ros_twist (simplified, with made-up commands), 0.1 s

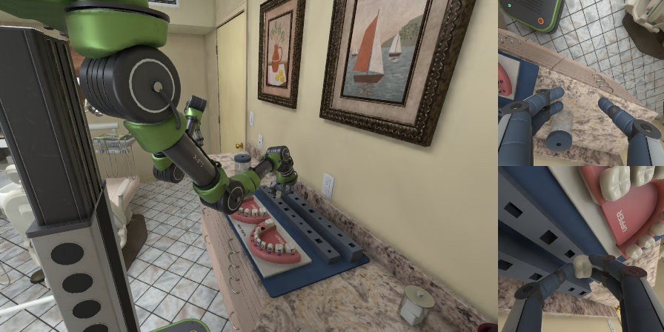R 612 160 109, 0 45 -90, -84 48 24, 18, tips 0 -16 144, 12 19 146, -12 19 147. L 303 554 268, 5 9 -99, -31 95 7, 50, tips 0 34 146, 12 -33 146, -12 -33 146. Base. Camera 108 -679 634, 35 86 -37, 93 -38 1

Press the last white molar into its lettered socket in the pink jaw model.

right_twist: {linear: {x: -0.052, y: -0.047, z: 0.011}, angular: {x: 0.74, y: 0.35, z: -1.12}}
right_gripper: {position: 0.003}
right_thumb: {thumb_x: 0.000, thumb_y: 0.000, thumb_z: 0.000}
right_index: {index_x: 0.000, index_y: 0.000, index_z: 0.000}
right_middle: {middle_x: 0.000, middle_y: 0.000, middle_z: 0.000}
left_twist: {linear: {x: 0.000, y: 0.000, z: 0.000}, angular: {x: 0.00, y: 0.00, z: 0.00}}
left_gripper: {position: 0.050}
left_thumb: {thumb_x: 0.000, thumb_y: 0.000, thumb_z: 0.000}
left_index: {index_x: 0.000, index_y: 0.000, index_z: 0.000}
left_middle: {middle_x: 0.000, middle_y: 0.000, middle_z: 0.000}
cmd_vel: {linear: {x: 0.000, y: 0.000}, angular: {z: 0.00}}
